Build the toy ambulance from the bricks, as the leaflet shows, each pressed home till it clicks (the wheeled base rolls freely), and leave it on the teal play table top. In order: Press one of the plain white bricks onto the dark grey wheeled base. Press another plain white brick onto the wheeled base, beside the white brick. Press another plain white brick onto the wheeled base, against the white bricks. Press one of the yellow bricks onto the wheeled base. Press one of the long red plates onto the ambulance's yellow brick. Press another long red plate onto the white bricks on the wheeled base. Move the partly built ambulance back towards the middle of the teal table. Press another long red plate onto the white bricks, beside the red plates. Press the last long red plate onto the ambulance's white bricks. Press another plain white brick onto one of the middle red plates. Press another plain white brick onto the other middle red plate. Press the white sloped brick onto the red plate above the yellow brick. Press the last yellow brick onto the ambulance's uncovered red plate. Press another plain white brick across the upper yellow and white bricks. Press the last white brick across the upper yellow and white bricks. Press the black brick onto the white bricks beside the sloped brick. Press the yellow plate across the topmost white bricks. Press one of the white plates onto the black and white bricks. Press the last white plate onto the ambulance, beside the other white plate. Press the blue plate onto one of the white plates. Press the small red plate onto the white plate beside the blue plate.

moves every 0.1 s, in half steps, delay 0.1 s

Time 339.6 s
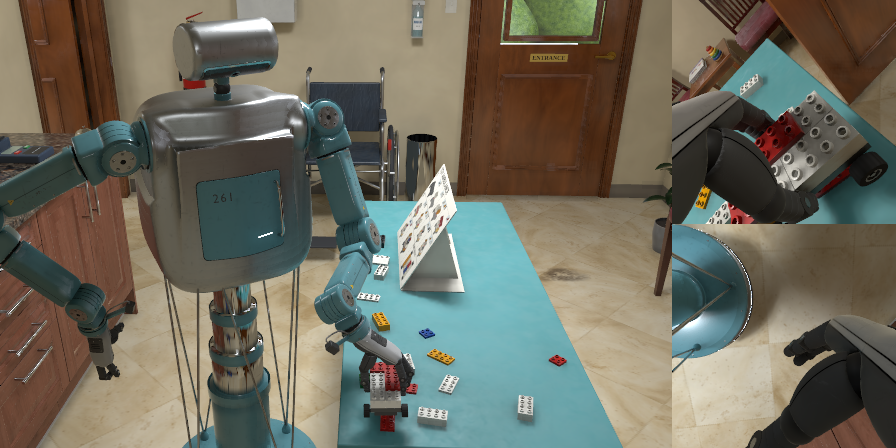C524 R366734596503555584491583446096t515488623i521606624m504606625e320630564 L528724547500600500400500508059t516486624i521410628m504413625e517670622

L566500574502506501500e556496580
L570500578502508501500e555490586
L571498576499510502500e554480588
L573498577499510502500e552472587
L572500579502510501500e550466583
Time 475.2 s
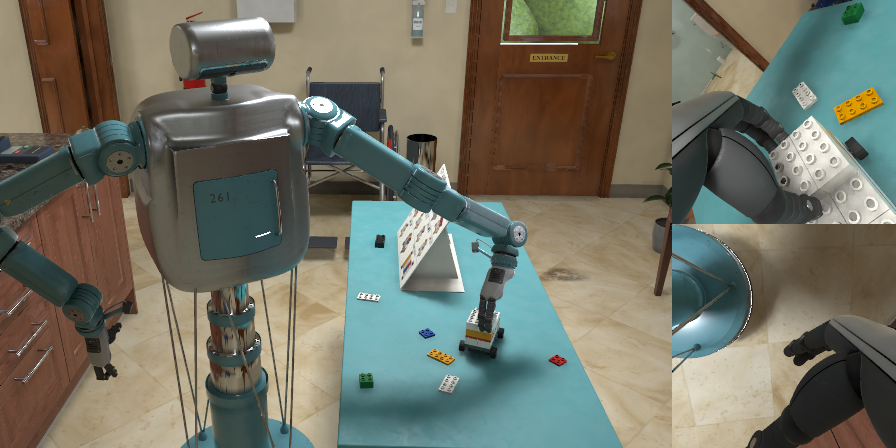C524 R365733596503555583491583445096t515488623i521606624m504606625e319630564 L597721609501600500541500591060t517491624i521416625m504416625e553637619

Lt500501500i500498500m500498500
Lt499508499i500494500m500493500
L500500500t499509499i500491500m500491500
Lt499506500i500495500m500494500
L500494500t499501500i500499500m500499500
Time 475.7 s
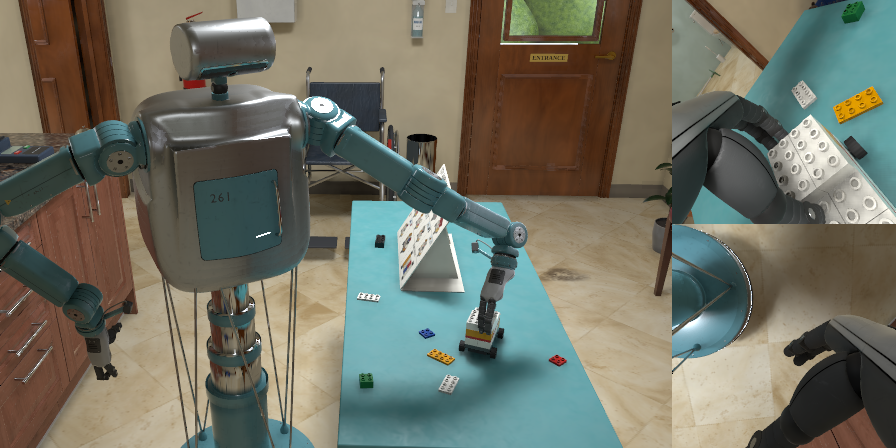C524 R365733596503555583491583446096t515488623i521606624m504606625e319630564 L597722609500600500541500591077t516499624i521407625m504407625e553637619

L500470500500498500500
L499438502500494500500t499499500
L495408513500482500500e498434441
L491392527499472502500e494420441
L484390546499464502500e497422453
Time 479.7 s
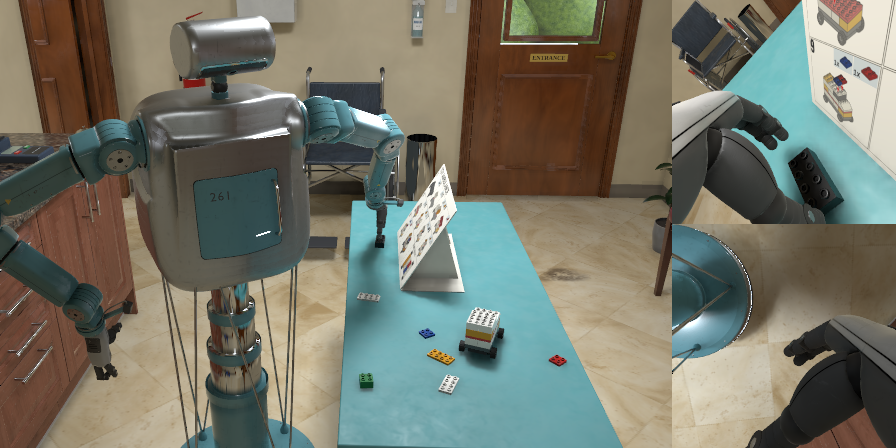C524 R365733596503555583491583445096t515488623i521606624m504606625e319630565 L540733771500600500486500401077t515499624i521408625m504407625e535629703

hold
L503500499
hold
hold
hold
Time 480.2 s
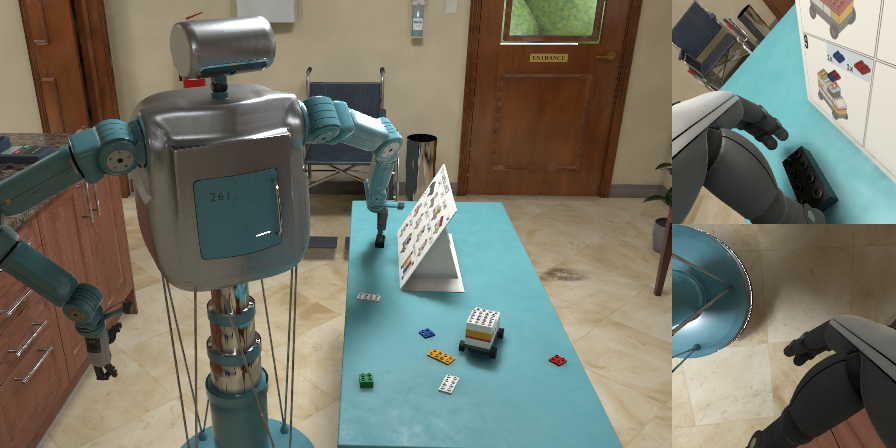C524 R365733596503555583491583446096t515488623i521606624m504606625e319630565 L540734771500600500486500401077t515499624i521408625m504407625e535631702

hold
L499508502500498500500
L499518502t500497500i500503500m500503500
L497528501t500494501i500504501m500502501
L497530501t500496500i500503500m500502500
L497524501t500494500i500505500m500505500
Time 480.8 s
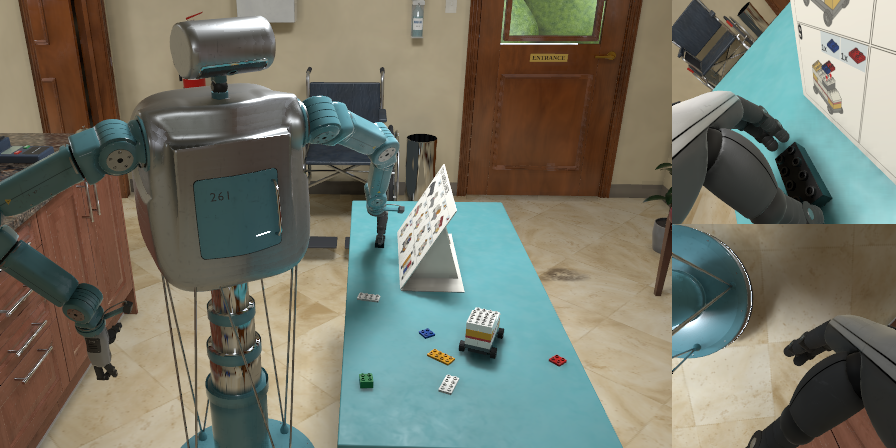C524 R365733596503555583491583446096t515488623i521606624m504606625e319630565 L540739772500600500487500401069t515495624i521411626m504410625e531636702

L500516500
Lt500495500i500505500m500505500
Lt500495500i500505500m500505500
Lt500500501i500501500m500505500
Lt500490500i500505500m500502500
L500496500t502474497i500515499m500506499
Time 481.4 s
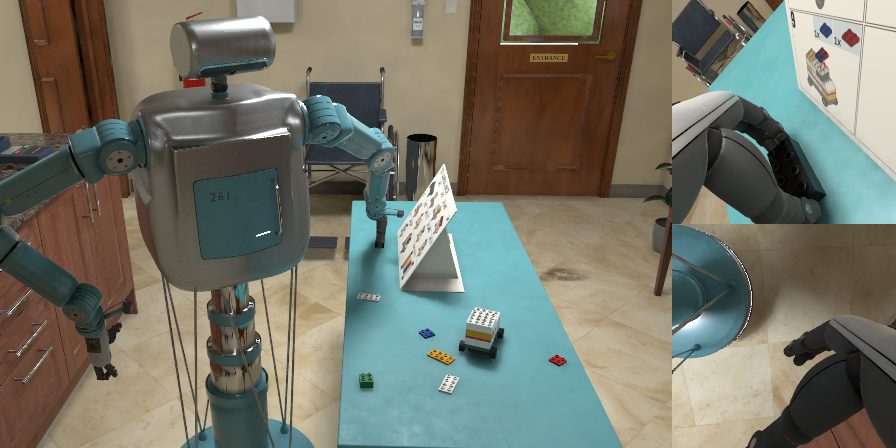C524 R365733596503555584491583446096t515488623i521606624m504606625e319630565 L540741772500600500487500401061t515492624i521416625m504416625e529638702

L502468501500502500500t503461491i499523496m500511498
L502434501500504500500t503461491i499525496m500513498
L504402496500510500500t503461490i499527495m500515497
L505384485500516500500
L511378470498522499500
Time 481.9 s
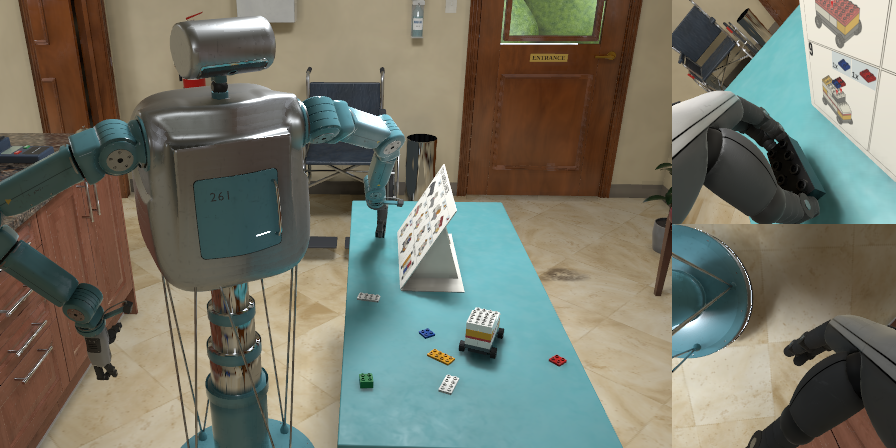C524 R365733596503555584491583446096t515488623i521606624m504606625e319630565 L540728772500600501483501401057t515488625i521416625m504416625e538626702

L515380456497524501500m501514497
L522386444499526502500
L527394433499528502500
L532404420497530501500
L537416409498530499500e548468405
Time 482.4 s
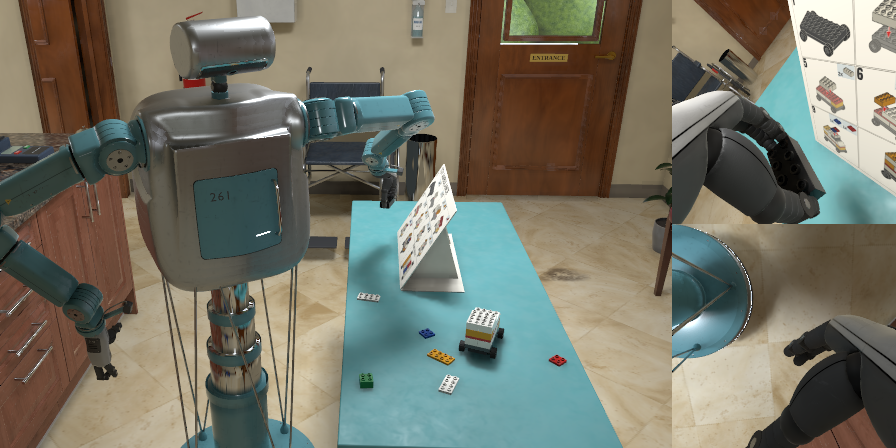C524 R365733596503555584491583446096t515488623i521606624m504606625e319630565 L545698759500600501462501408057t515488625i521416625m504416625e556606686

L540428399498532499500
L542438394498534499500
L544446390499536502500
L545450388499538502500
L548452387498538499500
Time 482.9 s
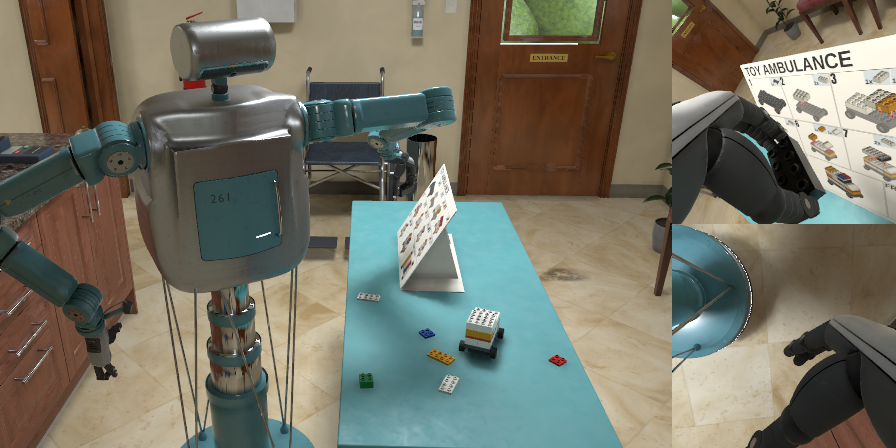C524 R365733596503555583491583445096t515488623i521606624m504606625e319630564 L556677730500600501434501425057t515488625i521416625m504416625e566597655

L548452387498538499500
L545452388497538501500
L545452388499538502500
L547456385500540500500
L548464383498540499500
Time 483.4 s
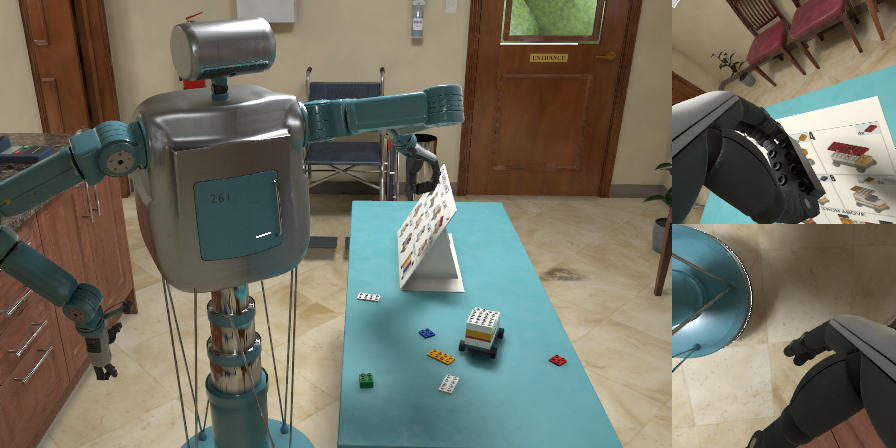C524 R365733596503555583491583445096t515488623i521606624m504606625e319630564 L567666703500600500414500449057t515488625i521416625m504416625e564590632

L548478383498538499500e457470404
L549492381498536499500e451476410
L549512381497536501500e452492418
L547530385499536502500e456504433
L544548390500536500500
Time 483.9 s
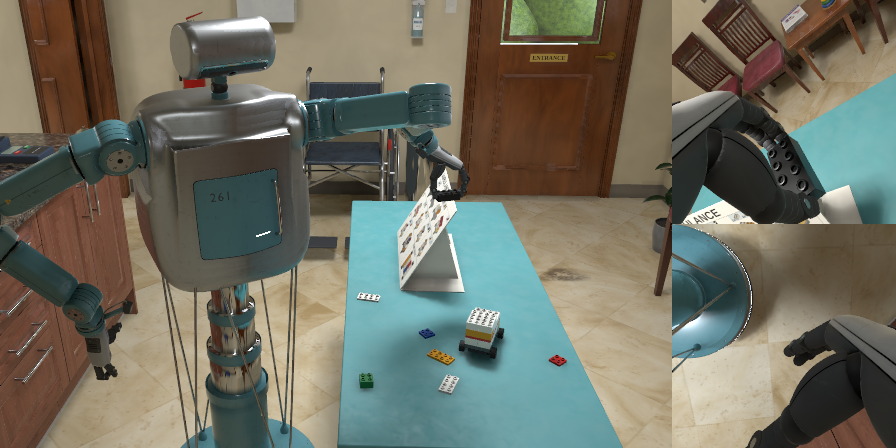C524 R365734596503555584491583446096t515488623i521606624m504606625e319630564 L580663668500600500401500485057t515488625i521416625m504416625e550585603

L542560394498534499500
L542570400498532499500
L541576402500532500500e479544467
L538578403500530500500t502461489e481548475
L536580406498528499500e482556478
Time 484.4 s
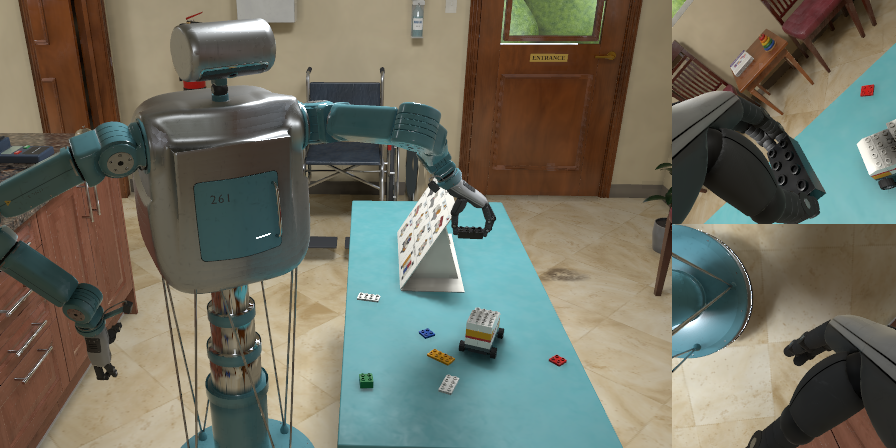C524 R365733596503555583491583445096t515488623i521606624m504606625e319630564 L590678643499600500401499512057t515488625i521416625m504416625e544594594

L533590418499526497500e490568488
L529598429501524498500e496572498
L520600452500520500500
L512592472498514499500
L505574491499510497500
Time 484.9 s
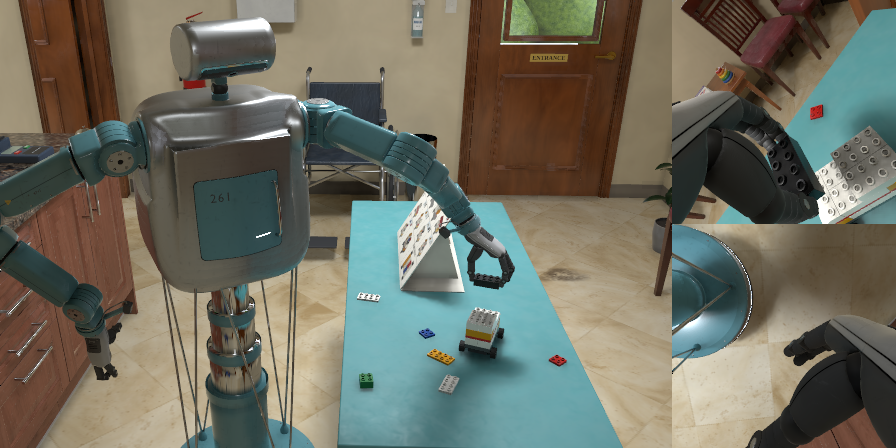C524 R365733596503555583491583446096t515488623i521606624m504606625e319630564 L598703623499600500406499535057t515488624i521416625m504416625e542611591

L501554498e502544514
L500530500
L502510501500500500500
hold
hold
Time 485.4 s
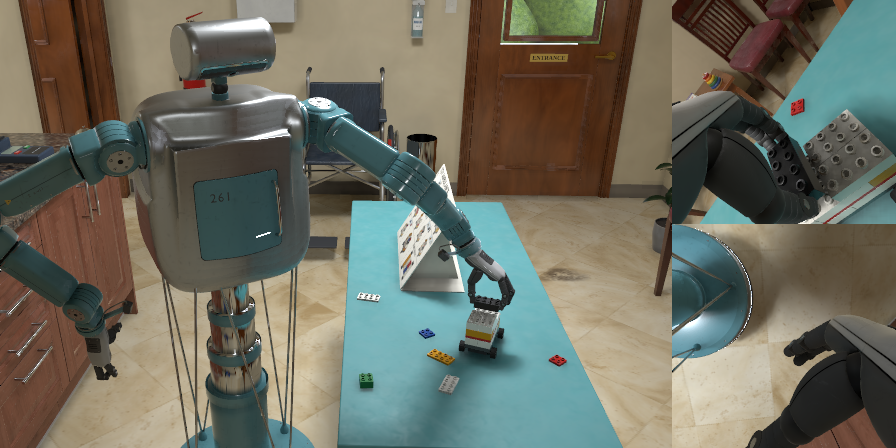C524 R365733596503555584491583446096t515488623i521606624m504606625e319630564 L599715621500600500408500539057t515488624i521416625m504416625e542621594

hold
hold
L498504504
L497508505
L498516504
L498520499
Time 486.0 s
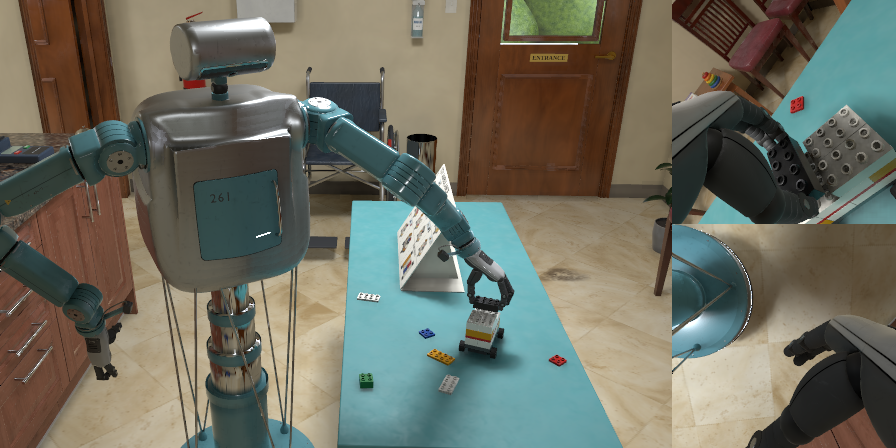C524 R365733596503555583491583446096t515488623i521606624m504606625e319630564 L598717622500600500408500539057t515488624i521416625m504416625e542623594

L499518497
L497514496500502500500
L499508497
hold
hold
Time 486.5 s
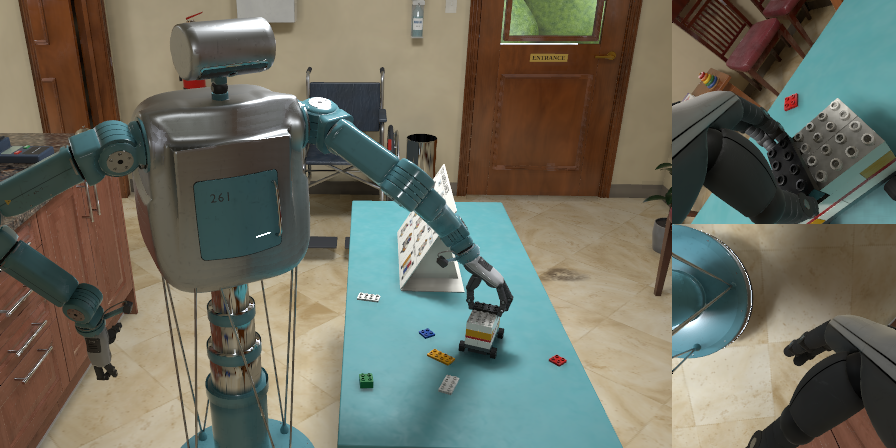C524 R365733596503555583491583446096t515488623i521606624m504606625e319630564 L598720621500600500408500540057t515488624i521416625m504416625e541626595

hold
L500502500500498500500
L500506500
hold
L500506500
L500510500
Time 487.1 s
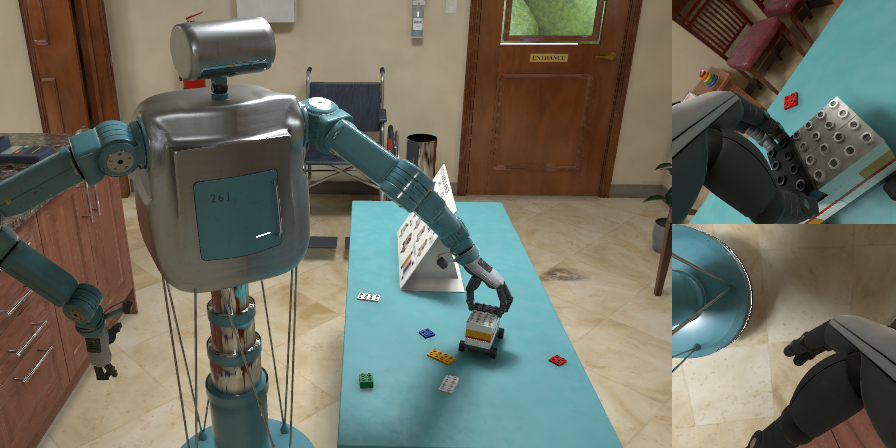C524 R365733596503555583491583446096t515488623i521606624m504606625e319630564 L598721622500600500408500539057t515488624i521416625m504416625e541626595

L500514500
L499520502
L499526502
L499534502
L499536502
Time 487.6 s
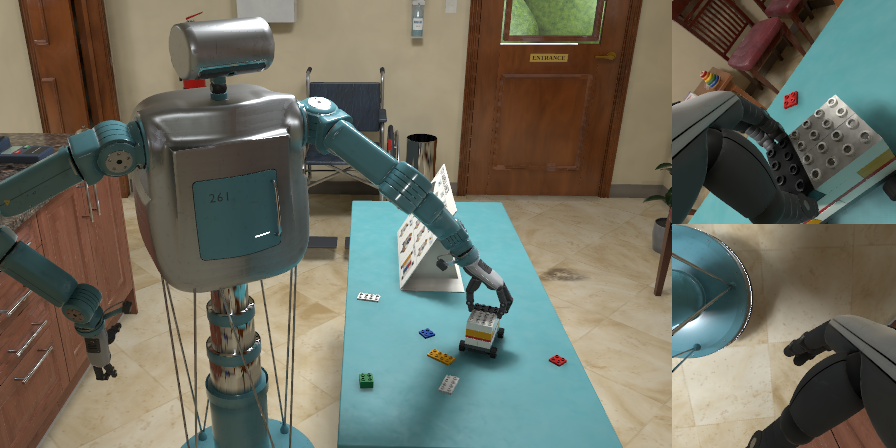C524 R364734596503555584491583446096t515488623i521606624m504606625e319630564 L598722622501600500408501539057t514489624i521417625m504417625e541628596

L497534501
hold
hold
hold
L496512498t503469494i500519497m500509499
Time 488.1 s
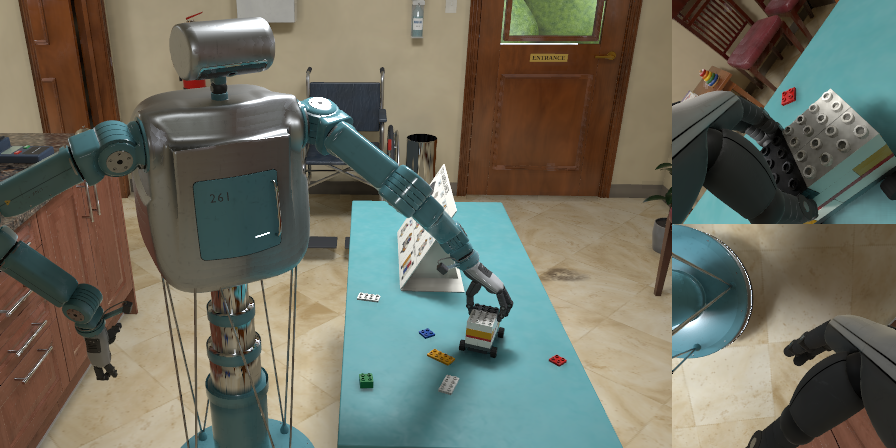C524 R365734596503555583491583445096t515488623i521606624m504606625e319630564 L599724622501600500408501539057t514489624i521418625m504417624e541630597

L497504496t501489500i500507500m500503500
L497502496t500501500i500499500m500499500
L496502498t500501500
Lt500501500i500499500m500499500
Lt500502500i500499500m500498500
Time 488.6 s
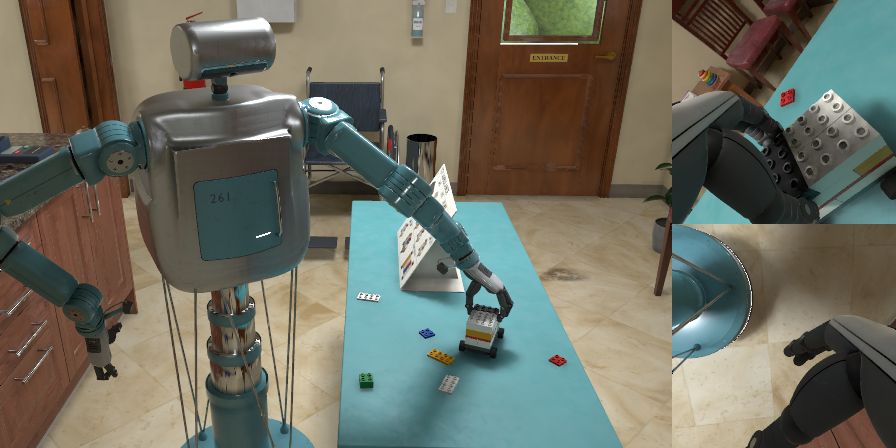C524 R365733596503555583491583446096t515488623i521606624m504606625e319630564 L598724621500600500408500539061t514492624i521416625m504415624e540629596

L500500500t500506499i500495500m500495500
Lt501509499i500490500m500489500
Lt501506500m500492500
L500500500t501502501i500497500m500497501
L500498500i500502501m500502501
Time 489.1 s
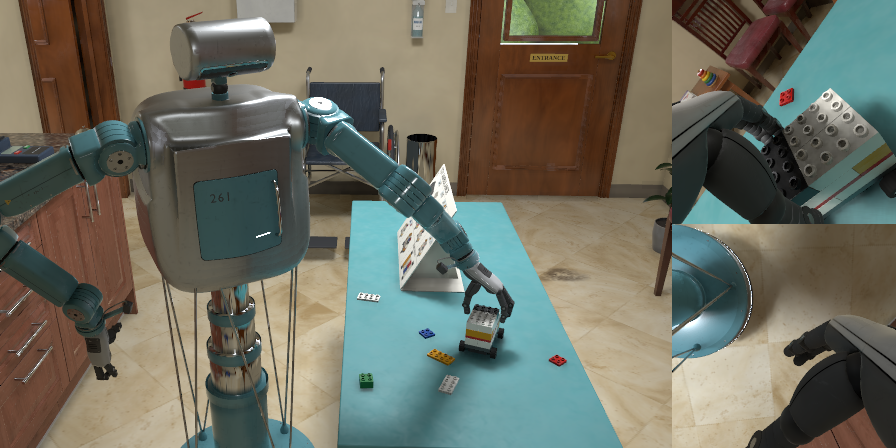C524 R365733596503555583491583446096t515488623i521606624m504606625e319630564 L598724622500600500408500539079t514500624i521406625m504405624e540629596

L500484500t500499500i500502500
L500468500t500499500m500502500
L500456500
L500454500
L500468500
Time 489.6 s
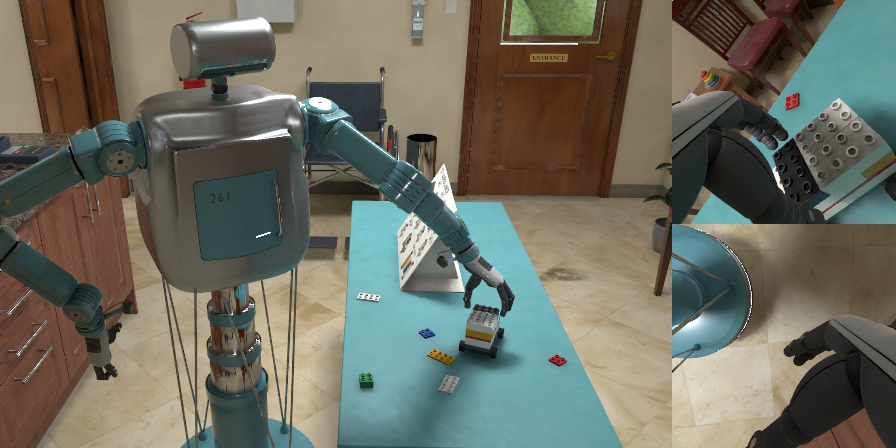C524 R365733596503555584491583446096t515488623i521606624m504606625e319630564 L598718622500600500408500539076t515499624i521408625m504408625e540626594

hold
hold
hold
Lm500501500
Lt501503501i499497501m500511499
Lt501507500i497492500m500535483
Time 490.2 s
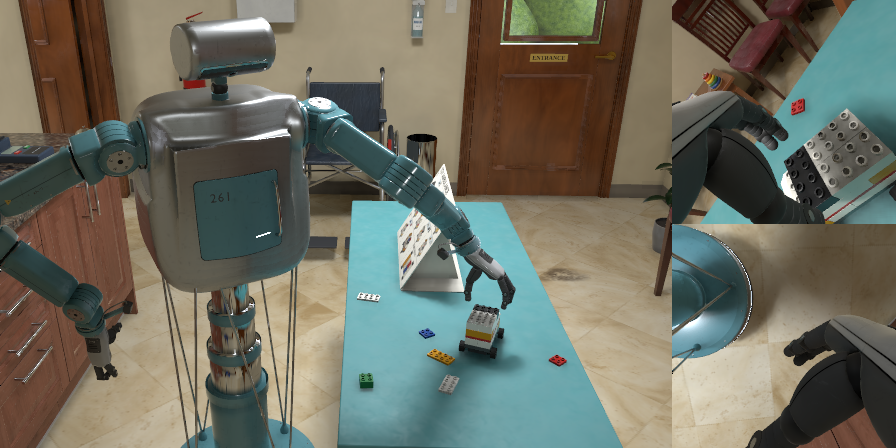C524 R365733596503555583491583446096t515488623i521606624m504606625e319630564 L598714622500600500408500539076t515499624i521407625m504409625e540623593

Lt500511499i495489499m501543464
Lt500510498i496491498m502530458
Lm502513469
hold
Lm500502494
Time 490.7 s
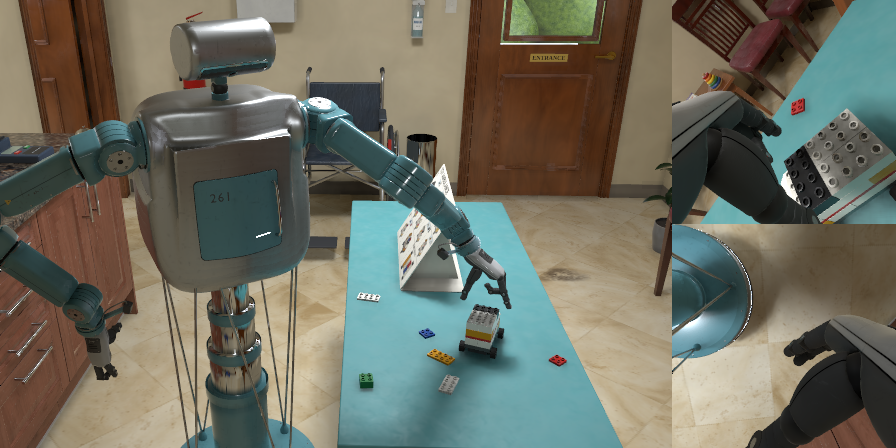C524 R365733596503555583491583446096t515488623i521606624m504606625e319630564 L598714622500600500408500539071t515512623i516396624m506455578e540623593

hold
L496496500500496500500t500491502i499505501
L478478500500486500500t500486502i499510501
L457458501500474500500t500485499i500511500e475450465
L437442500500458500500t500488494i500508498e461428453
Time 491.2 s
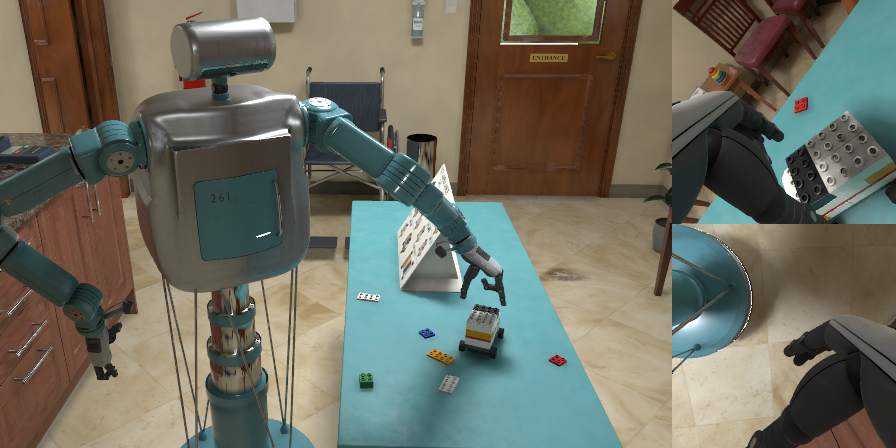C524 R365733596503555583491583446096t515488623i521606624m504606625e319630564 L594710622500600500404500530052t515499624i515408626m506457575e537618589

L427448494500444500500t500490488i500508490e444424447
L435494478500434500500t500489485i500511483e443450458
L446544461502432501500t501490488i501510485e454478472
L455574455501430503500t501487493i501510492e452514476
L459582452499430502500t501492498i501510498e438546476
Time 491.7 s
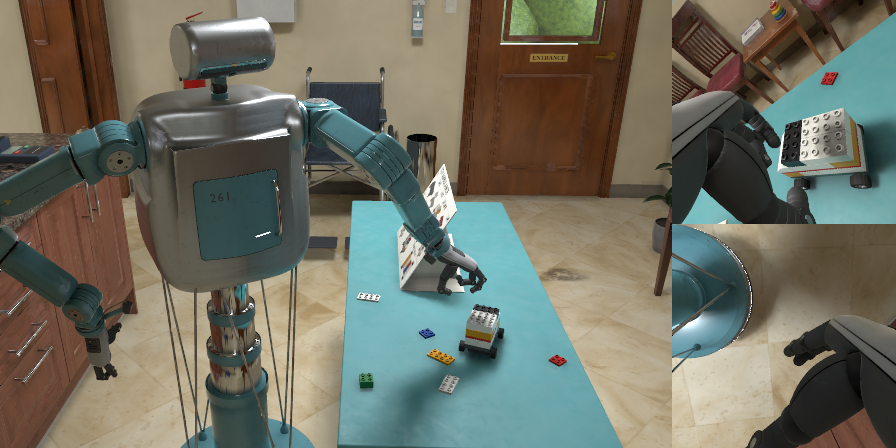C524 R365733596503555584491583446096t515488623i521606624m504606625e319630564 L579710617501600500402501479028t516483608i516423609m506457575e526607580

L462586452500432500500i501506499
L462586452502438501500t500499500i500505500
L464584460501448503500i500502500
L472574468500460500500e470570512
L481560479500478500500t500501499i500501499e488552514
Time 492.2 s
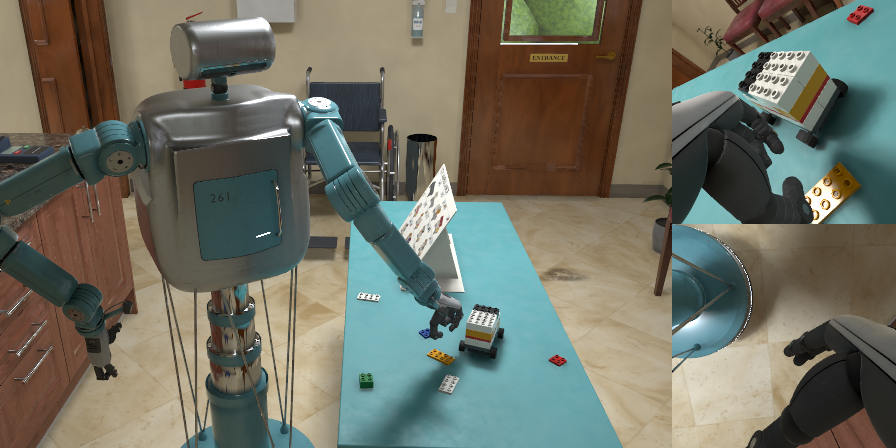C524 R365733596503555583491583446096t515488623i521606624m504606625e319630564 L569732605500600500428500430017t517476607i517432608m506457575e511624577

L489542490500490500500t501498499i501504499m500500498e500536513
L497522496t501497500i500501500m500499500
Lt500498500i500502500m500499500
Li500499500m500500501
Li500499500
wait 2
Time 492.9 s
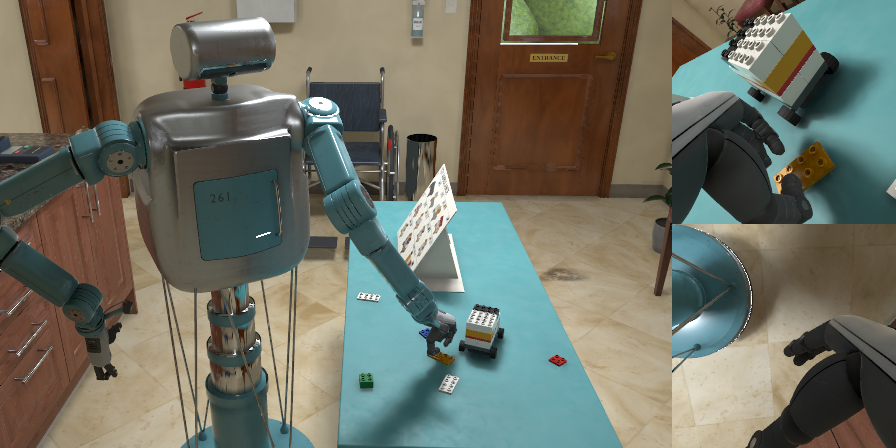C524 R365733596503555583491583446096t515488623i521606624m504606625e319630564 L568739603500600500434500425014t517474606i517433608m506457574e509632580

L499504502
L501512503
L501520503
L499524502e506518510
L500522500t500495500i500505500e508516511
L500514500e507510508
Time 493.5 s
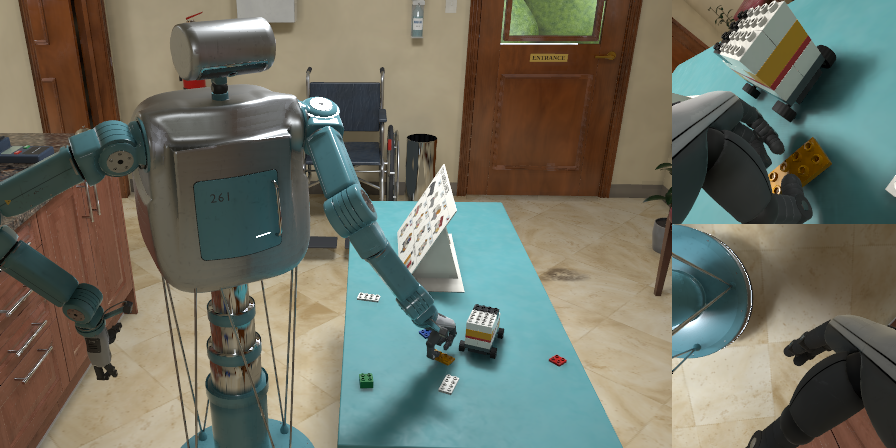C524 R365734596503555583491583446096t515488623i521606624m504606625e319630564 L568744603500600500434500425014t517474606i517433608m506457574e511636582

L500506500t501496500i501505500e504504504
Lt501500500i501505500e502502501
L500502500t500503500i500502500
Lt500499499i500502499m500500499
Lt501495498i501504498m500500497
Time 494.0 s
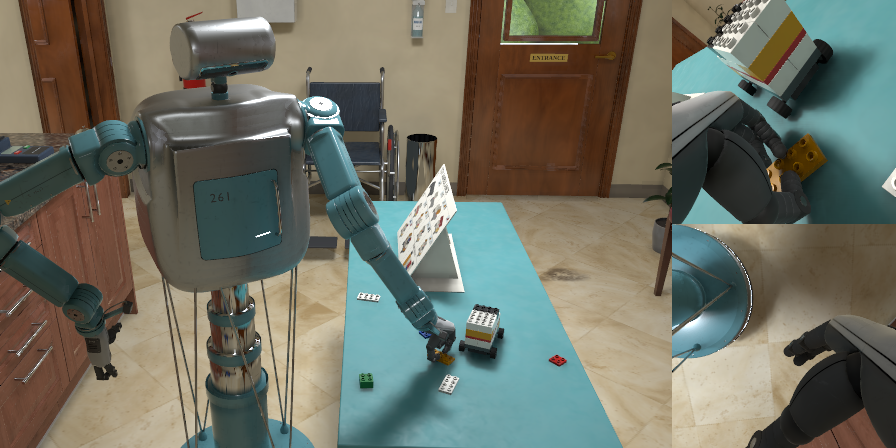C524 R365734596503555584491583446096t515488623i521606624m504606625e319630564 L568745603500600500434500425009t517471606i518439608m506457574e511636582

L500484500500502500500t501492497i501506497m500500497
L500456500500504500500m500500497e504456479
L501440498500522500500t500492497i501510496m500500497e496442473
L501440498500546500500m500500497
L502446501502564501500t500492496m500500497
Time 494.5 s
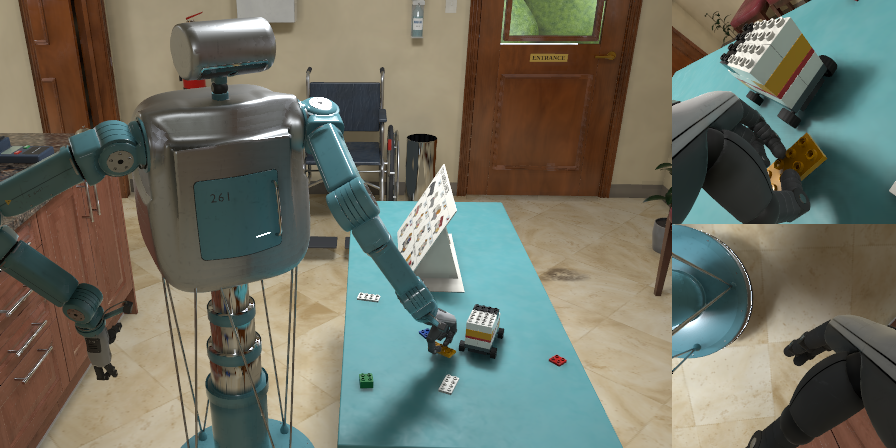C524 R365733596503555584491583446096t515488623i521606624m504606625e319630564 L568737603501600499429500430007t518470607i518438608m506457570e511629579

L504450502500570500500
L504456502500570500500t500491495m500500497e479488492
L506460501500570500500e506484496
L511462501500570500500m500500497e529482501
L510464503500570500500e546480506
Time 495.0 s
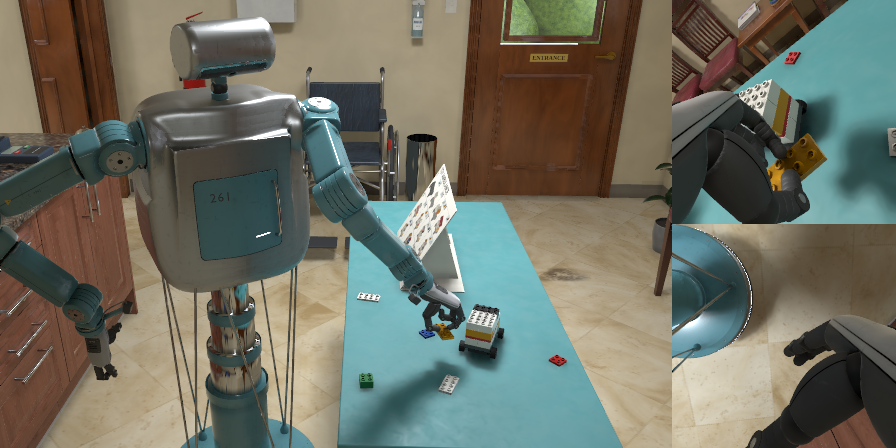C524 R365734596503555584491583446096t515488623i521606624m504606625e319630564 L569724603500600500401500484007t518470607i518439609m506457566e505623575

L511464501498570499500e562476511
L511466501498570499500t500492496m500499499e576474518
L515468501499570502500e585470527
L519470503499570502500e586472534
L523472503499570502500e568488534
